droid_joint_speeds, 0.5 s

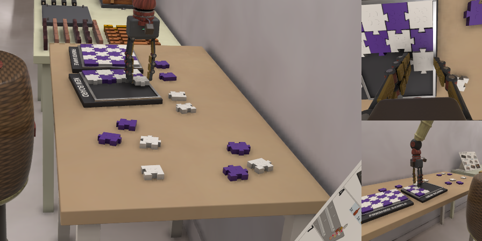R joints -19 18 36 93 0 33 -71, 541 181 53, 0 0 -100, 100 1 0, 51. Torso joints 272. Base. Camera 59 -1533 659, 32 86 -39, 95 -31 9

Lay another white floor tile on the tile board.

[0.00, 0.00, 0.00, 0.00, 0.00, 0.00, 0.00, 0.44, 0.000, 0.000, 0.000, 0.000]
